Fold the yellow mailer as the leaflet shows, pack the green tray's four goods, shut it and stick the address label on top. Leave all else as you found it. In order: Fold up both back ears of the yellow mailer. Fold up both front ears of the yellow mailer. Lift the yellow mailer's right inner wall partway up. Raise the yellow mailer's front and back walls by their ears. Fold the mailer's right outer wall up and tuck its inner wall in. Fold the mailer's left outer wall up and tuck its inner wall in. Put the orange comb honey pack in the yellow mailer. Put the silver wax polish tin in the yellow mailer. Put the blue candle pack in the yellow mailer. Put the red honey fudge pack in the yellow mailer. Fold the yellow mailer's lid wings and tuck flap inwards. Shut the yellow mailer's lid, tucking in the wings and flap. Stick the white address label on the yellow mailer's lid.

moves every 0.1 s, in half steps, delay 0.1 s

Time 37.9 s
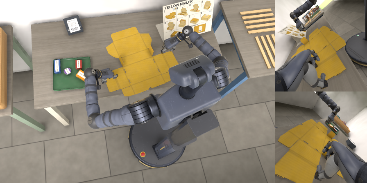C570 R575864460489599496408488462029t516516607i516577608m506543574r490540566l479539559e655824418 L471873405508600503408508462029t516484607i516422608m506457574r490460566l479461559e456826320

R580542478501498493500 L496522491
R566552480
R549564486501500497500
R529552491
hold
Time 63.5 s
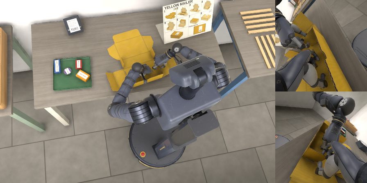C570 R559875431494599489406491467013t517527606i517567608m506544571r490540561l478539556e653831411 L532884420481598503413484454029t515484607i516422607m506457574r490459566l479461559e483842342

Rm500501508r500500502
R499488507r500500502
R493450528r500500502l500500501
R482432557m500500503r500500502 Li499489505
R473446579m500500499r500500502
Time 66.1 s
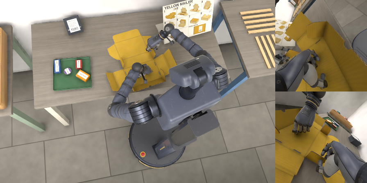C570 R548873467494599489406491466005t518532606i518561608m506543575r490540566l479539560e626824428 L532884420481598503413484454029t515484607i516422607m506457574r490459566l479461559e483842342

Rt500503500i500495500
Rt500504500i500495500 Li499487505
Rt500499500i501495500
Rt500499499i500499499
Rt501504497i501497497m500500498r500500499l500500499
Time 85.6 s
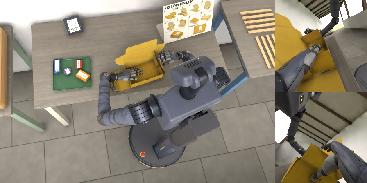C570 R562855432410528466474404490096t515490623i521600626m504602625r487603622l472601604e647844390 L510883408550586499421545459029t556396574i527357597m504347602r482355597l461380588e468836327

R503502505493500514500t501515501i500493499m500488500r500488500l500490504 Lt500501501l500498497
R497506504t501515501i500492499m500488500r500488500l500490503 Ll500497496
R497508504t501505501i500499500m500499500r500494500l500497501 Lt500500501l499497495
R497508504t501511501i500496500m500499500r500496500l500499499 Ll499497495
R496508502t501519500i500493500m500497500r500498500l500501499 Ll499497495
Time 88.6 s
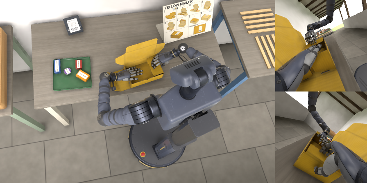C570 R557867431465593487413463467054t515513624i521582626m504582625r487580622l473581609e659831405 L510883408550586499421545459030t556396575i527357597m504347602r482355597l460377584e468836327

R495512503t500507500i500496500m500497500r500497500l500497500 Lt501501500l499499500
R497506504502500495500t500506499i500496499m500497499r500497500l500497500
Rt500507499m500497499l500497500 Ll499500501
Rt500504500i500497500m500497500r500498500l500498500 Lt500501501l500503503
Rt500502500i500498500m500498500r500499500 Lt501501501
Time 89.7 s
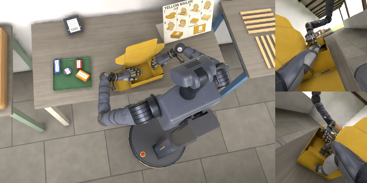C570 R557870431479598493409478466043t515519624i521576625m504577625r487574622l473576609e657829410 L510883408550586498421545459029t556396574i527357597m504347602r482355597l460378587e468836327

R497522504506500484500t501505500i500496500m500497500r500499500l500497500 Ll500499500
R502520504504500485500t500505500r500499500 Ll501503503
R502518504503500488500t500505500i500496500m500497500r500499500l500498500 Lt500501501l501504504
R502516504t500506499i500496499m500497499l500498500 Ll499499498
R504514505502498495500t500506499i500495499m500496499r500499500l500497500 Lt500501501
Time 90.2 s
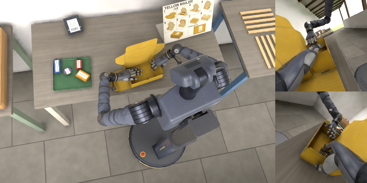C570 R558875431493600498406493465034t515524624i521573625m504574625r487572622l473572609e654829412 L510883408550586499421545459030t556396575i527357597m504347602r482355597l461381590e468836327

R504514505502498495500t501507499i500495500r500498500 Lt500501501l498495493
R504512505t501506499i500494499m500497500 Lt500500501
R504512505t500506499i500493499m500497500l500498500 Lt500500501l499497495
R507512506t500507499i500492499m500496500r500498500 Ll500498495
R508512507t500508498m500496499 Lt500501501l500498495
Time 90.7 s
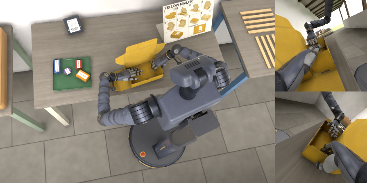C570 R559876432496600499407496465026t516529623i521570625m504570624r487570622l472569609e654829412 L510883408550586499421545459029t556396574i527357597m504347602r482355597l460378587e468836327

R507512506t501508498i499490498m500495499r500497499l500499500 Ll500501498
R507510506t501508498m500494499 Ll500499498
Rt501508498i499489497r501497499
Rt501509497i500489497 Lt500501501l500499500
Rm501494498 Lt500500501
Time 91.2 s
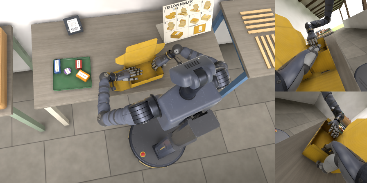C570 R560877432495600499407495465021t515533623i521569625m504569625r487569621l472568609e655829412 L510883408550586498421545459029t554396574i527357597m504347602r482355597l460376582e468836327

Lt500500501l499501502
Rt501508498 Lt501501501
R504508505m500494498 Lt501501501l499502502
Rt501512496i499487496m500493497r500497499 Ll500501502
Rt501515495i499484496m500491497l500499500 Ll500501502
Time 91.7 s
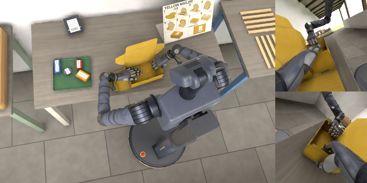C570 R560877432496600499407495465020t516534622i521568625m504569624r488568621l472568609e655829412 L510883408550586498421545459029t555396574i527357597m504347602r482355597l460377583e468836327

Rt502516495l500498500 Lt501501502l500501502
Rt502516495i500484496m500491498
R503508505t502517494i500483495m500490497r500497500l500498500 Ll500501502
R503512505t502518494i500482495m500489497 Lt501502502
R504516505t502519493i499482494l500498500 Lt499501501
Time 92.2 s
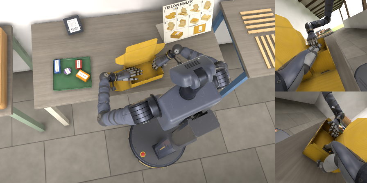C570 R560877432496600499407496465015t516536622i521566625m504567624r488567621l472565609e655829412 L510883408550586499421545459030t556396574i527357597m504347602r482355597l460376585e468836327

R504518505r500496499 Ll501502502
R504520505 Lt499500501l501503503
R504522505 Lt503501501l500502502
R504524505 L503508492t502501501l500500499
R504524505t502515494m501492497r500498500 L503472492
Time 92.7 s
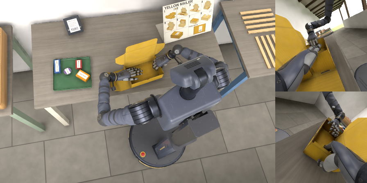C570 R561878432495600499407495465009t515539621i521563624m504563624r488564620l472564609e656829412 L510882408550586498421545459030t556396575i527357597m504347602r482355597l461379587e468836327

R502522504t502516494r500499500l500499500 L508442494499500498500l500499498
R504518503 L512430497511500506500t500499499
L518438496518500511500l500499500
L521446497522500514500
R501516502i500488497m500494499r500499500l501499500 L522452496523502516500t501500499
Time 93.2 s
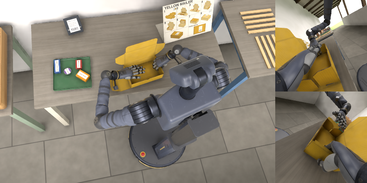C570 R561880433496600499407496465005t516540621i521560623m505560622r488562620l472563609e656829411 L513868406545589505418543462030t556396575i527357597m504347602r482355597l460377585e464833321

L524452495526502517500t501500500
L524452495526500517500t499500500
Rt501517494i499488496m500494498r500499500l500498500 L523452493526500517500e484484481
L518464496518500511500t498499500l500500499e487486486
hold
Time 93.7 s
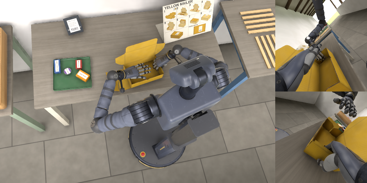C570 R561879433496600499407496465004t516540621i521558624m504559623r488561620l473561609e656829411 L519854405530592526411537472030t556397574i527357597m504347602r482355597l461377586e460830315

Lt498499500
Rm500493497r500499500 L499502503500500500500t501500500
L499502503
hold
Rr500499500 Lt504503501i499502502m500502502
Lt518520512i495511511m499523517r500512510l500502503
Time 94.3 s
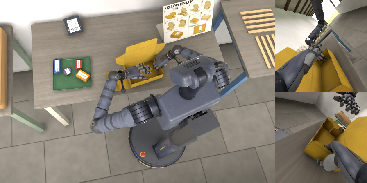C570 R561879433496600499407496465004t516540622i521558624m504559623r488560620l473560609e656829411 L519854405529591528411537473030t557397574i527357597m504347602r482355597l460377585e460829314

Lt519548531i491519518m500576520r502550524l502520515
Lt497575544i490527521m501601484r506591503l511563514
Lt455589539i493526516m503579454r507588464l517578482
Rr500498500 Lt442569521i497519510m502533455r505551448l513557460
Lt460540504l510520466
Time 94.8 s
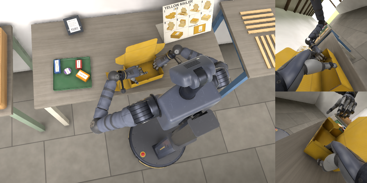C570 R561879433496600499407496465004t516540622i521558624m504559623r488560621l473560609e656829411 L519854405529591528411537473037t561471620i516385620m505451596r488447603l469442598e460829314

Lt485518496m500501494l505502487
Rr500497499 Lt491507498m500500498r500500496l502500495
Ll501499496
L504500505t495490501i500512502
L522500510505500502500t499484501i500518499
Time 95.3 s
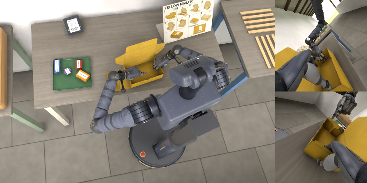C570 R561879433496600499407496464004t516540622i521558624m504559623r487559621l473560609e656829411 L519854405529591528411537473071t516512623i515394624m506457574r490460567l479461561e460829314

L537500513508502503500t500486498i500516496
R503516501499502498500 L543500515508502503500t500490493i500513487
L543500517509500505500t500489486i500512485
Rt501517494m500494498r501496499 L543500517511500504500t500490485i501510488
L543500515510500502500t501488489i501510495
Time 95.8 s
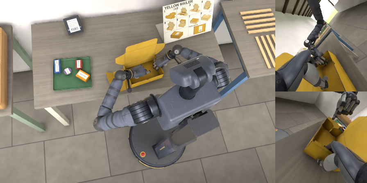C570 R561879433496600499406496465004t516540622i521558624m504559623r487559621l473560609e656829411 L530853409527590535410536476034t516488614i516422610m506457574r490460567l479461560e463832318

L543502515508500503500t501488495i501509499
L543502515509500505500t501490498i501512500
L544500515511500504500t501491500i501505500
L543500515510500502500t501494500i501505500
L543500515508500503500t500495500
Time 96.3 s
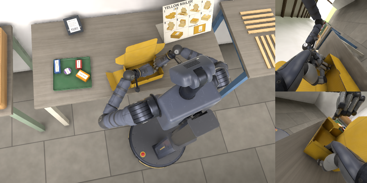C570 R561879433496600499406496465004t516539623i521558624m504558623r488559621l473560609e656829411 L541853413524587543408535480012t517473607i518435608m506457574r490460567l479461560e470837323

L543500515509500505500t499504499i500504499r500500499l500500499
Rt501517493r500496498 L543500515511500504500t500505500i500501500
L543502515510500502500t500499500i500501500
L543502515508500503500t501494498i501505498m500500498r500499499l500500499
L543502515508500503500t500499500i500499500m500500499r500500499l501500500e540518514
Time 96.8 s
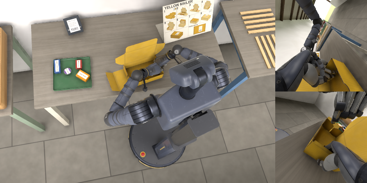C570 R561879433496600499406496465004t516539622i521558624m504558623r488559620l473560609e656829411 L552853416521584550408534482011t517474607i518438608m506457574r490460566l479461559e478842327

L543502515511500504500t500499500m500500501r500500501
L543504515510500502500t500499501l500500501
L541508516505500502500m500500501
L541514516503500501500
L539518517
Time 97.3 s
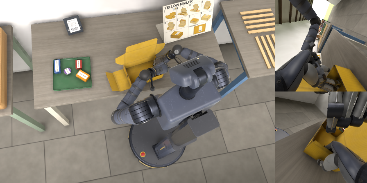C570 R561879433496600499406496465004t516539622i521558624m504558623r488559620l473560609e656829411 L564854420519581556407532485007t517469607i518437608m506457575r490460566l479461560e488846331

L533520513
Ri499490496r501495498 L518512509
hold
hold
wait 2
L499502503
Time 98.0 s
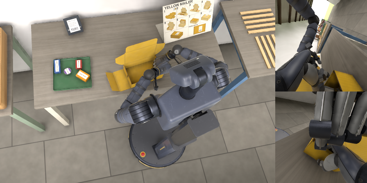C570 R561880433496600499406496465004t515539622i520558623m504558623r488558620l473560609e656829411 L570857423519580556407532485006t517469607i518437608m506457575r490460566l478461560e494848334

L497502504
hold
hold
R504518503 L500520504
Rt500516493i500490497m501495498r500494497 L502538504
R504520503t503522489m500497499r500499500 L501536502
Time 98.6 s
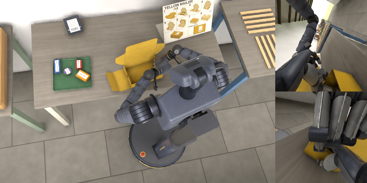C570 R561880433496600499406496465004t515539622i520558623m504558623r488558620l473560609e656829411 L570859423519580556407532485006t517469607i518437608m506457575r490460566l478461560e493848334

L499526503
L498524501e504502489
L496526500
L496524502
Lt504503503
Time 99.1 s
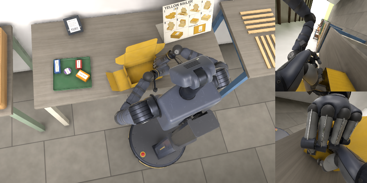C570 R561880433496600499406496465004t516541621i521559624m504560623r488560621l473560609e656829411 L570865423519580557407533485003t514465603i518437608m506457575r490460566l478461560e493848331

Lt505505504
hold
Lt506507505
Lt507507506
L499526503t507508506
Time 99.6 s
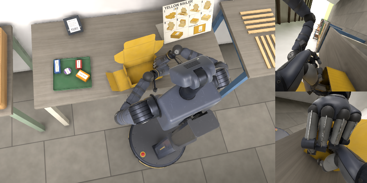C570 R561880433496600499406496465004t516541621i521559624m504560623r488560621l473561609e656829411 L570865423519580557407532485003t515465603i518437608m506457575r490460566l478461560e493848331

L498534501t507508506
L496540502t508509506
L496544502t509511508
L498546501
Rt503520491i499488495m501495498r500497499 L498546501t510514510
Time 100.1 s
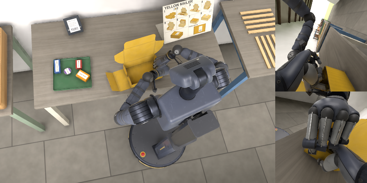C570 R562880433496600500406496465004t516541621i521559625m504560624r488560621l472561609e656829411 L569866423519579558407533485001t515463602i518437608m506457575r490460566l478461560e493848331

L501548502t511516510
L501550502t513517511
Lt513518511
Lt514519511
Lt514520510
